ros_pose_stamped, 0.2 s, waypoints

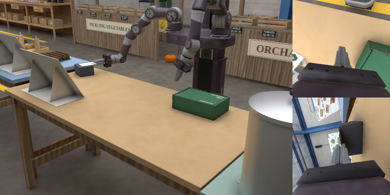R 431 -636 78, 96 -29 -3, -3 1 -100, 5. L 450 142 120, 10 -37 -92, -2 93 -38, 0. Base. Camera 1817 1150 662, -69 -63 -36, -67 74 0
right_pose: {position: {x: 0.4313, y: -0.6364, z: 0.0776}, orientation: {x: -0.427, y: 0.578, z: -0.558, w: 0.414}}
right_gripper: {position: 0.0051}
left_pose: {position: {x: 0.4499, y: 0.1417, z: 0.1199}, orientation: {x: -0.019, y: 0.980, z: -0.191, w: 0.049}}
left_gripper: {position: 0.0000}
base: {forward: 0.0000, left: 0.0000, turn_left: 0.000}

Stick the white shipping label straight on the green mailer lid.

right_pose: {position: {x: 0.4314, y: -0.6365, z: 0.0780}, orientation: {x: -0.427, y: 0.578, z: -0.559, w: 0.414}}
right_gripper: {position: 0.0000}
left_gripper: {position: 0.0005}
